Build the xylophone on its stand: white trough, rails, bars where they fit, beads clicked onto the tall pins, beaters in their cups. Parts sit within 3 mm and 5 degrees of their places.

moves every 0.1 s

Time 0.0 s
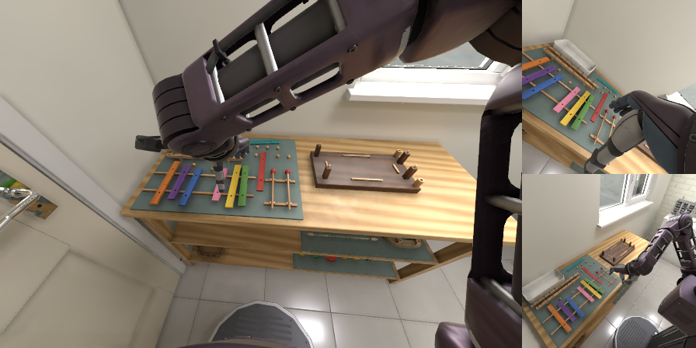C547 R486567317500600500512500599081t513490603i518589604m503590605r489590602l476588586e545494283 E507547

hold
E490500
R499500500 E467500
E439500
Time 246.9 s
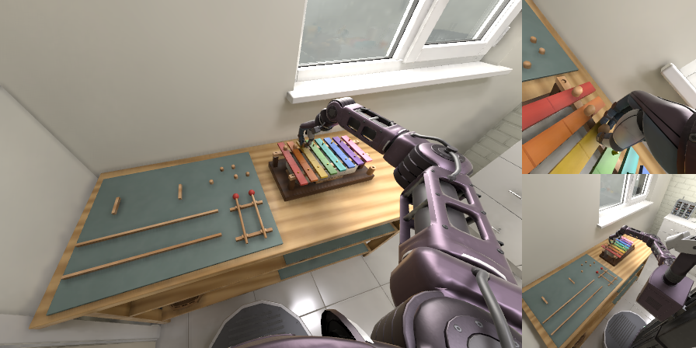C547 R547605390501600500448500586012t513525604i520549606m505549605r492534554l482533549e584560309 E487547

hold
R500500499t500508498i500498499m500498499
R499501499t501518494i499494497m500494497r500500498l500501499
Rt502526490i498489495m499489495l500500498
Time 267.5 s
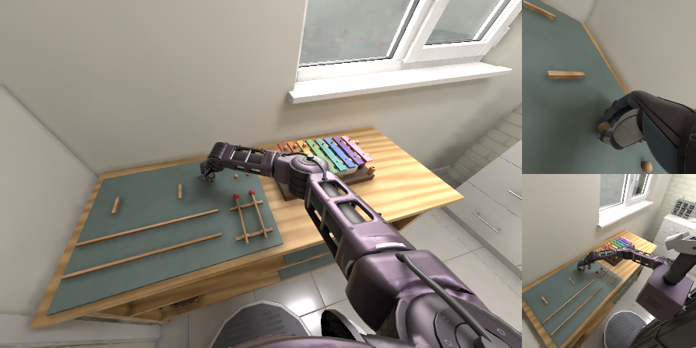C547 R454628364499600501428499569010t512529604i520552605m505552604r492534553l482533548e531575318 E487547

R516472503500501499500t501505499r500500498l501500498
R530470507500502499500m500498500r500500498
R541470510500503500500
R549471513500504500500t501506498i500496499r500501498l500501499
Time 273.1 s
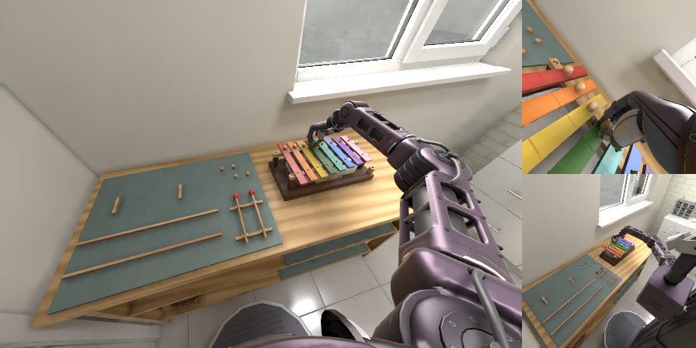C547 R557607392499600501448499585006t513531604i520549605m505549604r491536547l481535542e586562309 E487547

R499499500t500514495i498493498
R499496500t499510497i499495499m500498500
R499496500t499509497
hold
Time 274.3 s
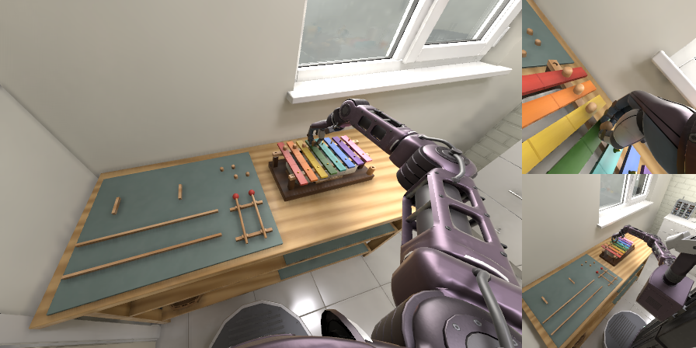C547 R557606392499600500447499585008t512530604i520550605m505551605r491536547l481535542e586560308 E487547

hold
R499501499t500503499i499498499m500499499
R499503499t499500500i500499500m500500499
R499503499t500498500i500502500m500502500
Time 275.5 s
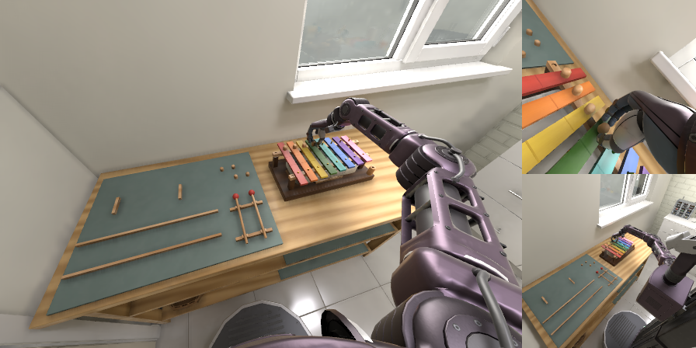C547 R557605392499600500447500585020t512523604i520555605m505556605r492534552l481533547e586560308 E487547

Rr500499502l500500501
Rr500499503
Rt500505499i500496500m500495500r500500503l501499503
Ri500496500
Rt500505500
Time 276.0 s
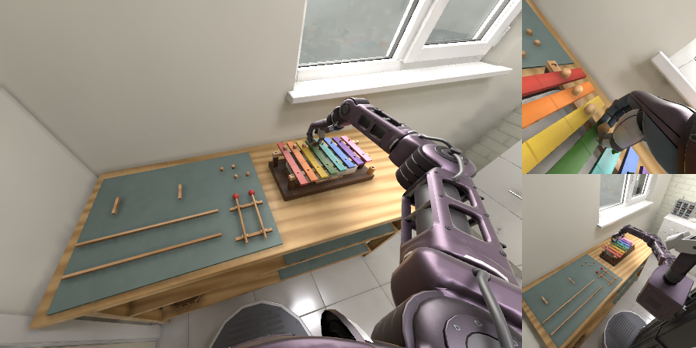C547 R557605392499600500447500585015t513526604i520553605m505552605r492534555l482533549e585560309 E487547

Rt500502500i499500500m500500499
Rt500506499i499499500m500499499r500500498l500501499
Rt500506498m500498499l501500498
Rt501507498i500497500m500497500r500500497l501500498
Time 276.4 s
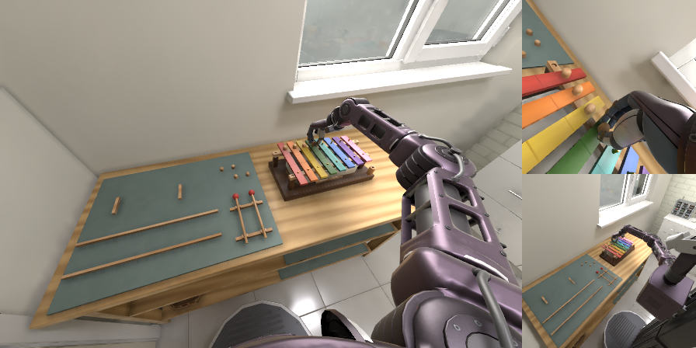C547 R557605392499600500447500585011t513528604i519552605m505551604r492534554l482533549e585560309 E487547

Ri500497499l501500498
Rm500497499r500500498l500500498
Rt500507498r500500498l500500498
Rr500500498l500500498
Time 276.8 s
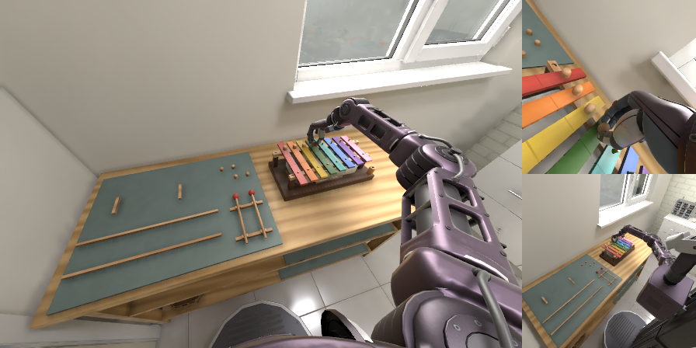C547 R557605392499600500447500585010t513528604i520551605m505550605r492534552l482533546e585560309 E487547

Rr500500498l500501498
R499497499r500501498
R499494499
R499490499
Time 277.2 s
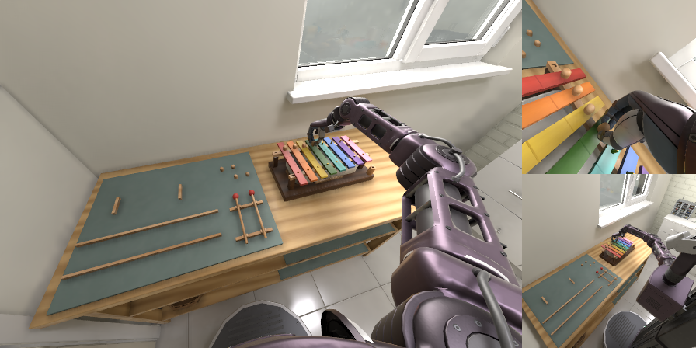C547 R557604392499600500447500585010t513528604i520551605m505550605r492534549l482534544e585560308 E487547

R499487499
R499487499r500501499l500501499
R499490499
R499494499
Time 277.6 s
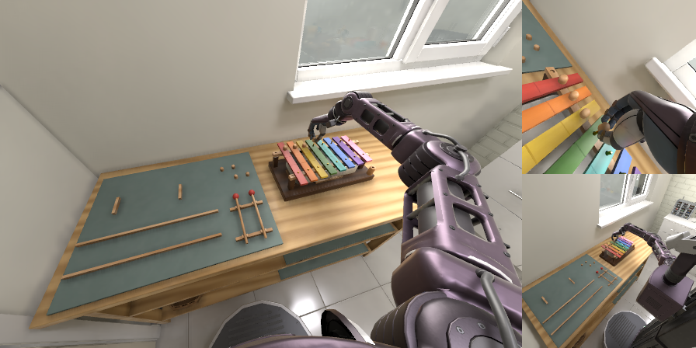C547 R556600392499600500447499585010t513528604i520552605m505550605r492535549l482535544e586558309 E487547

hold
hold
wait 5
R500502498
R501506497500500499500
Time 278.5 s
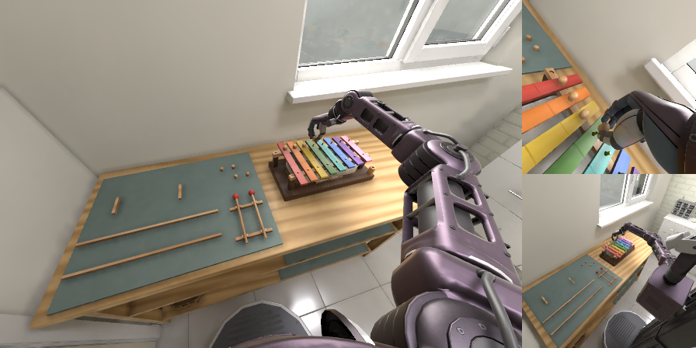C547 R556600392499600500447500585010t513528604i520552605m505550605r492535548l482535543e586558309 E487547

R501509497
R500509498
R499508499
R499506499
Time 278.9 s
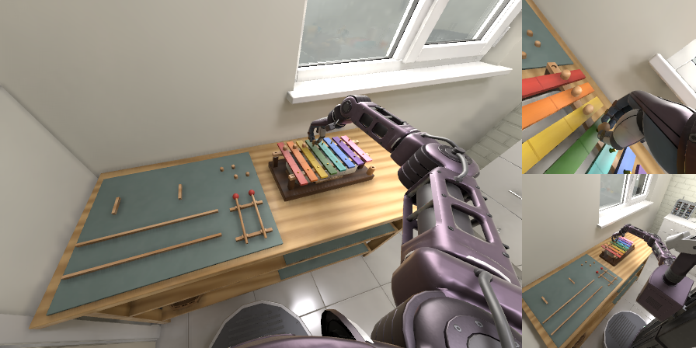C547 R557604392500600500447500585010t513528604i520552605m505550605r492535548l482535543e586560308 E487547

hold
hold
hold
Rt501510497i499496499m500495498l500500501
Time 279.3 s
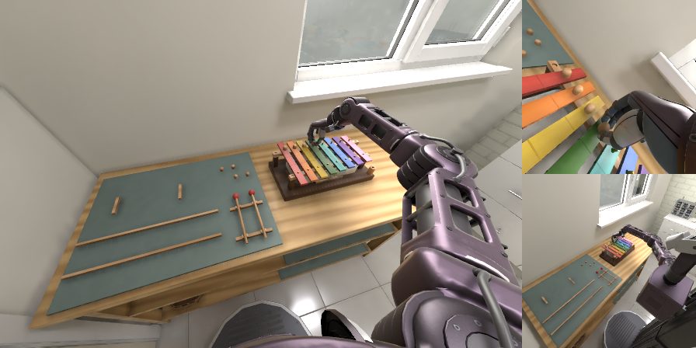C547 R557605392500600500447500585010t513528604i520552605m505550605r492535548l482535543e586560308 E487547

Rt502521492i498490497m500489495r500500501
Rt504533482i497483493m499483490
Rt505535480i497481492m499482490r500500499
Rr500501498l500500499
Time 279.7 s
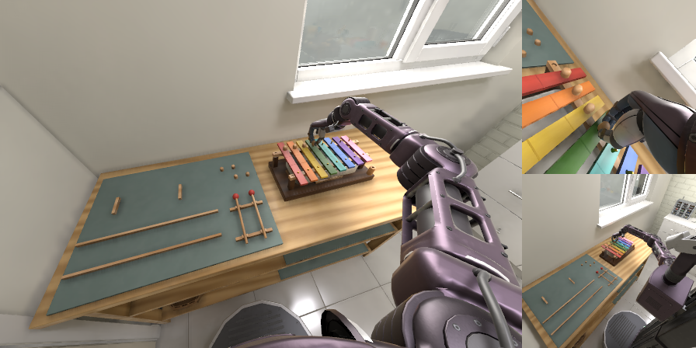C547 R557605392500600500447500585007t514531604i515552605m505548604r492535549l482535544e586560308 E487547

Ri499480491
Rt502533480i502479490
Rt499531482i500478490m500487492
Rt498525487i493483493m500488493
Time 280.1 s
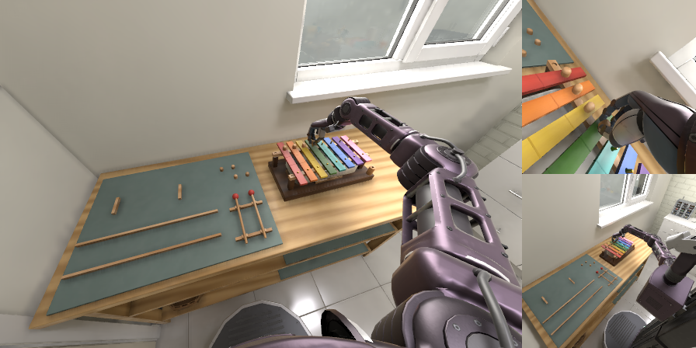C547 R557605392500600500448500585000t516537601i522552605m503544603r492536547l481535543e586560308 E487547

Rt496519491i494486495m501489494
R498500500t500516492i496486495m502494497
R498502501t500512494i496491496m503495497
R496505500t498505498i495492497m502496498
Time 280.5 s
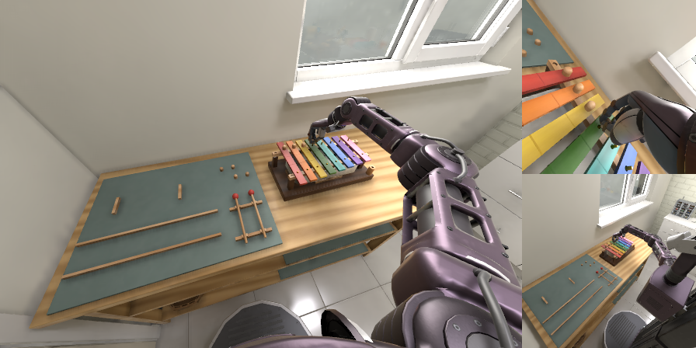C547 R557604392500600500448500585000t517541600i523551605m503545604r492536547l481535543e586560309 E487547

R496508500t498501500i496494498m502498499
R496510500t497499500i496495498m502499499
R496512500t497495502i496497499m502502500
R496513501t496495502i496497499r500499501l501500501
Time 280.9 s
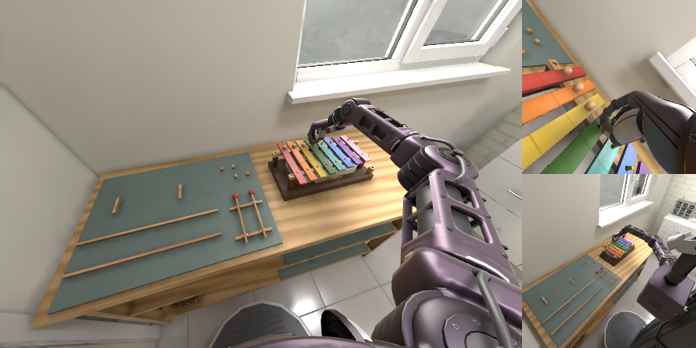C547 R557605393500600502448498585000t516538601i523552605m503545602r492536547l481535543e586561309 E487547

R496513501r500499502l501499502
Rt499499500i496495499r500499503
Rt500501500r500499503l500499502
R495509499t501505499m501506505
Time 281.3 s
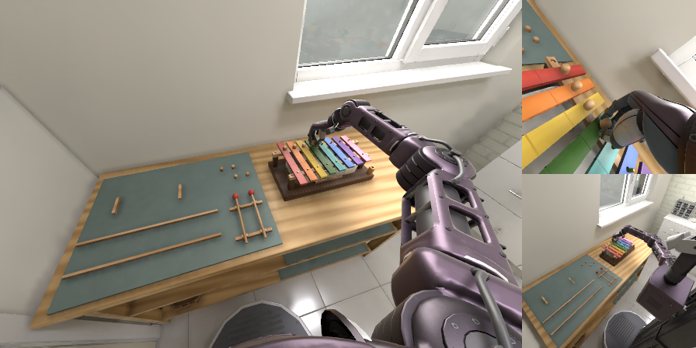C547 R558606392500600501448499585003t513531604i521553606m504539598r492535551l482534546e585561308 E487547

Rt501508498l500500501
R494505498t501510497
R494502498t501511496i498492498m501506505
R494499498t501512496i498491498r500501499l500500499
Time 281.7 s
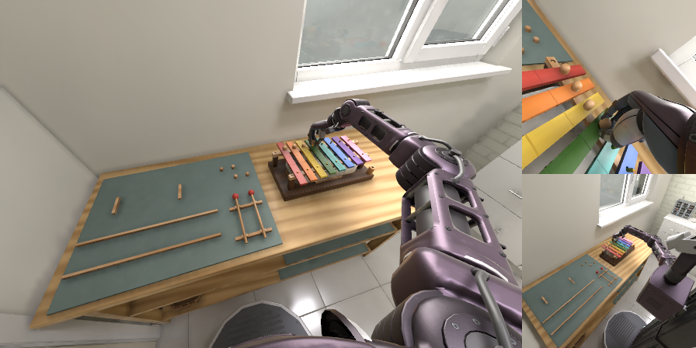C547 R557606392500600501448499585002t513532604i521554606m505539599r492534551l482534546e585561308 E487547

R495497498t501513495i498490497m500504504r500501498
R495496498t501514495i498489497l500501498
R495496498500500500500t502513495m500503503r499500498
Rt502510496i498491497m501504503r499500498l500501498
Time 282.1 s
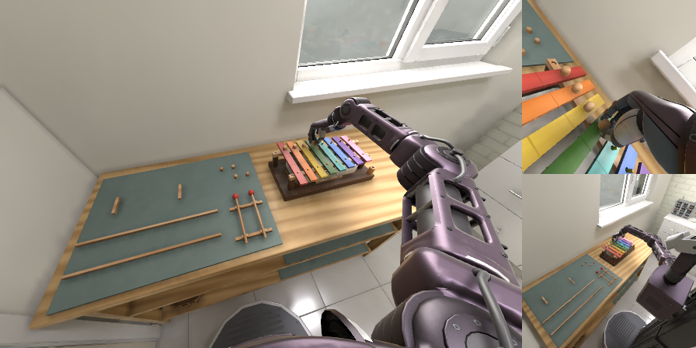C547 R557605392501600500448500585001t511533603i521553606m504540601r492535549l482535544e586560308 E487547

Rt503507498i499492498
Rt503505499i499493498m501505503r500501499
Rt502503499i499494498m500506503l501500500
Rt502503499i499495498r500500501l501499501
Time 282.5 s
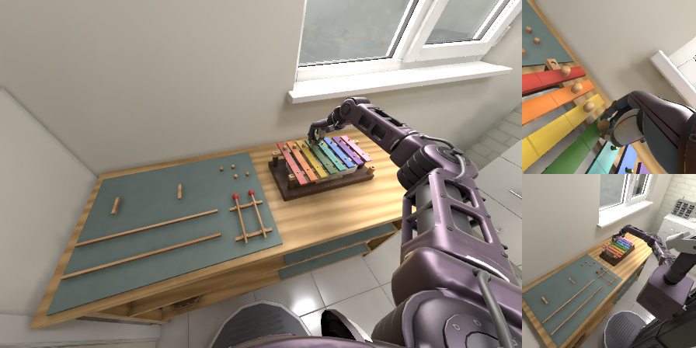C547 R557605392501600500448500585002t511532604i521553606m505540601r491536548l482535543e586560308 E487547

Rt502502500i499496499m500507504r500499502l501499502
Rt502501500r500499503l500499503
Rt503503499m501505503
Rt503502499m501506503r500500502
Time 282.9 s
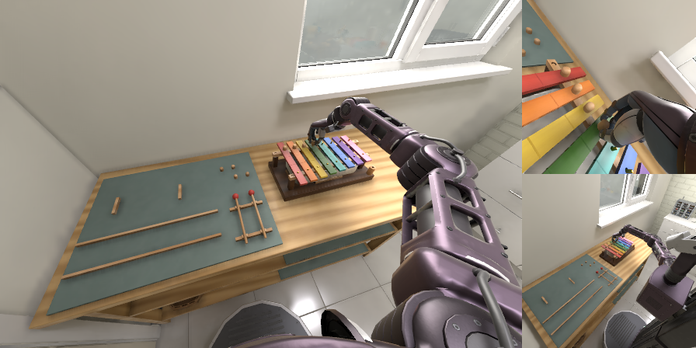C547 R557605392501600500448500585004t512531604i522554606m505541601r491535551l482534546e586560308 E487547

hold
Rt502501500r500499502l501500501
R497498499t502503500m500505503
Rt503506499m500503502r500499500
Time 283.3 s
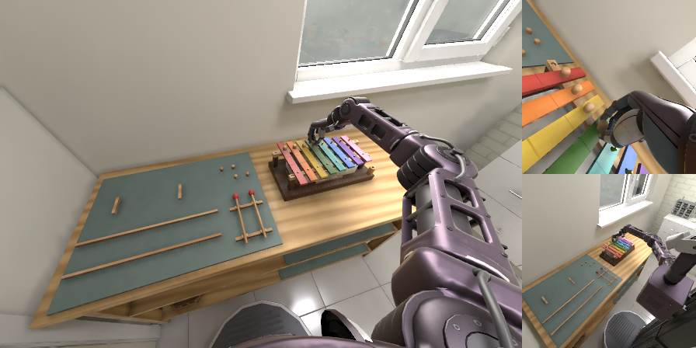C547 R557605392500600500448500585006t512530605i521553606m505543603r492534553l482533547e586560308 E487547

Rt503505499r500500499l500500499
R498499498t503504499
Rt503503499m500503501
Rt502502499l500500501
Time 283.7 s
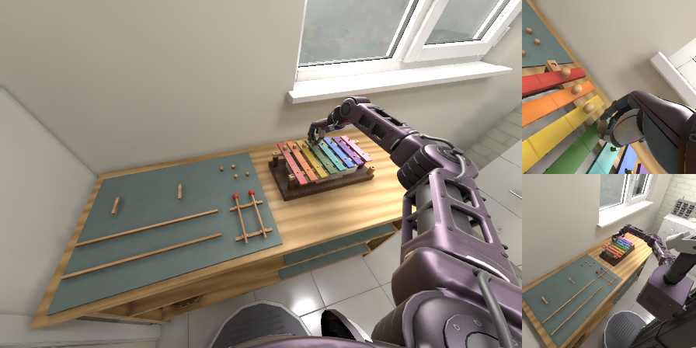C547 R557604392500600500448500585006t512530605i521553606m505543603r492534552l482533546e586560308 E487547

Ri499496499m501503502r500500501
Rm501504502
Rt502505499m500502501
Rt502506498m500501500r500500499
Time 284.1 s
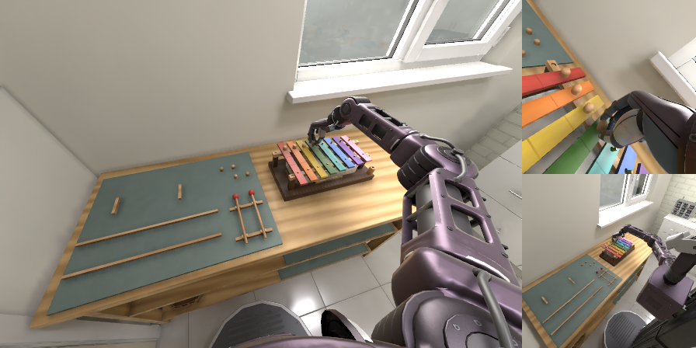C547 R557604392500600500448500585006t512530604i521553606m505544603r492534553l482533547e586560308 E487547

Rt501503499i499498499m500500501
Rt500499500i500499500m500500501r500500499
Rt500497500i500502500m500503500r500500501
Rt500495500i500504500m500505500r500500501
